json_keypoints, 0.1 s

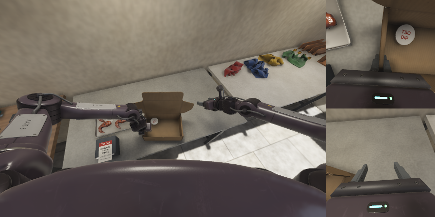R 552 -275 974, 66 25 -71, 35 -94 0, 78. L 402 126 846, 21 0 -98, 1 -100 0, 9. Base. Head 0 57. Camera 124 -1 1555, 54 0 -84, 0 -100 0
{"right": {"points": [472.3, -304.1, 1059.2, 534.6, -228.9, 974.1, 568.9, -320.2, 974.4]}, "left": {"points": [377.2, 126.0, 963.0, 402.6, 111.1, 845.7, 402.4, 140.1, 845.6]}, "base": [0.0, 0.0, 0.000], "head": [-0.001, 1.000]}

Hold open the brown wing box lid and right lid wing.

{"right": {"points": [469.2, -288.5, 1056.7, 532.1, -213.8, 971.6, 565.5, -305.4, 971.8]}, "left": {"points": [376.3, 126.9, 959.5, 402.1, 116.2, 842.3, 402.0, 136.5, 842.2]}, "base": [0.0, -0.1, 0.000], "head": [-0.004, 1.000]}
